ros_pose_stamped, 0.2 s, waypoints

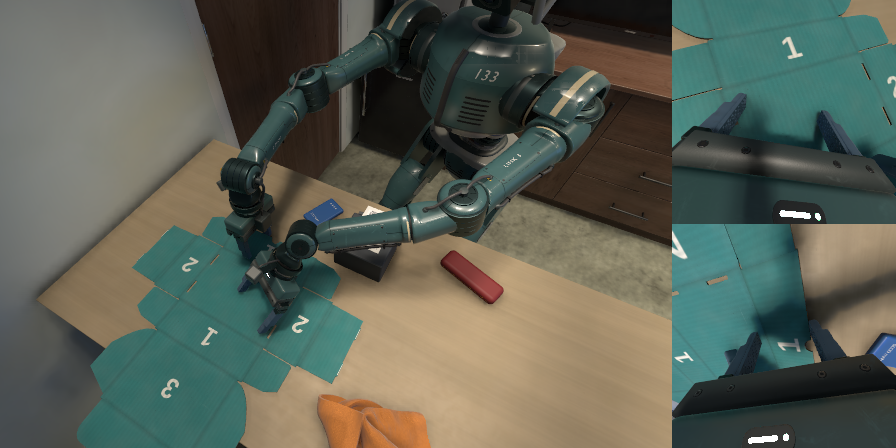R 640 -97 39, 8 3 -100, -93 -36 -8, 68. L 732 27 18, 65 -10 -75, -15 -99 0, 100. Base. Camera 780 377 734, -37 -46 -81, -77 64 -1
right_pose: {position: {x: 0.6395, y: -0.0974, z: 0.0391}, orientation: {x: -0.823, y: 0.567, z: -0.024, w: 0.035}}
right_gripper: {position: 0.0679}
left_pose: {position: {x: 0.7318, y: 0.0272, z: 0.0182}, orientation: {x: 0.933, y: -0.069, z: 0.352, w: 0.026}}
left_gripper: {position: 0.0999}
base: {forward: 0.0000, left: 0.0000, turn_left: 0.000}

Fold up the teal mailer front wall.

right_pose: {position: {x: 0.6325, y: -0.0981, z: 0.0391}, orientation: {x: -0.823, y: 0.567, z: -0.022, w: 0.039}}
right_gripper: {position: 0.0639}
left_pose: {position: {x: 0.7249, y: 0.0254, z: -0.0077}, orientation: {x: 0.942, y: -0.073, z: 0.325, w: 0.027}}
left_gripper: {position: 0.1000}
base: {forward: -0.0004, left: -0.0002, turn_left: 0.000}
